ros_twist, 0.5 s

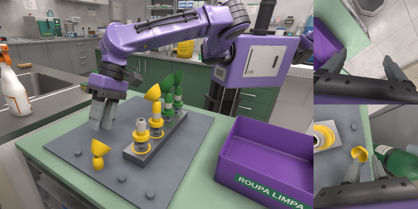R 429 -727 133, 30 -28 -91, 68 -61 41, 32. L 424 18 282, 0 0 -100, 0 100 0, 94. Base. Camera 810 -666 371, -88 19 -44, 20 98 4

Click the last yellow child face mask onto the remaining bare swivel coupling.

right_twist: {linear: {x: 0.023, y: -0.020, z: -0.067}, angular: {x: 0.00, y: 0.00, z: 0.00}}
right_gripper: {position: 0.032}
left_twist: {linear: {x: 0.000, y: 0.000, z: 0.000}, angular: {x: 0.00, y: 0.00, z: 0.00}}
left_gripper: {position: 0.094}
cmd_vel: {linear: {x: 0.000, y: 0.000}, angular: {z: 0.000}}
